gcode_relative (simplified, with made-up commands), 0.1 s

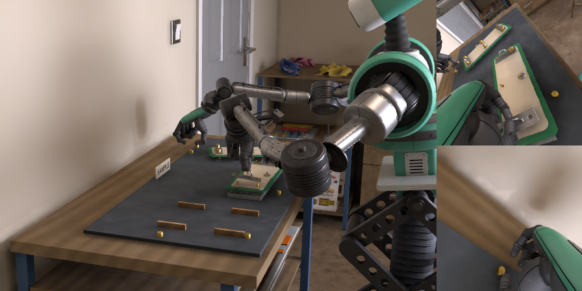R 691 -244 36, 0 0 -100, 100 0 0, 17, tips 17 24 106, 17 69 108, 6 44 74, -10 40 66, -21 39 60. L 411 106 77, -4 2 -100, -15 99 3, 0, tips 17 -38 106, 19 -51 108, 7 -44 70, -10 -40 62, -21 -39 56. Base. Camera -4 1742 600, 28 -92 -26, -96 -29 1

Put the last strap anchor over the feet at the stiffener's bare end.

T1 G91 G1 X0.0 Y0.0 Z0.0 A0.0 B0.0 C0.0 S17.2
T2 G91 G1 X-0.8 Y-0.4 Z0.2 A0.0 B0.6 C-1.4 S0.0
